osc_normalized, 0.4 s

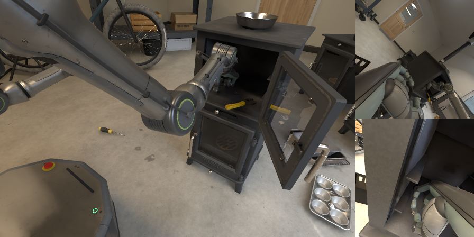R 811 -265 511, 8 20 -98, 100 -2 8, 0, tips 12 42 129, 31 64 129, 8 54 83, -11 49 75, -25 48 67. L 580 72 602, 0 -100 0, -100 0 1, 19, tips 20 -30 128, 20 -82 130, 7 -51 88, -12 -48 78, -26 -47 71. Camera 56 -580 921, 66 46 -59, 59 -81 3

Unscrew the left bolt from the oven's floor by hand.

[0.003, 0.000, -0.002, 0.000, 0.000, 0.000, 0.85, 0.057, -0.031, -0.003, -0.052, 0.040, -0.001, 0.000, 0.000, 0.000, 0.000, 0.000, 0.000, 0.000, 0.000, 0.000, 0.002, -0.002, -0.001, 0.000, 0.000, 0.000, 0.66, 0.000, 0.000, 0.000, 0.000, 0.000, 0.000, 0.000, 0.000, 0.000, 0.000, 0.000, 0.000, 0.000, 0.000, 0.000]
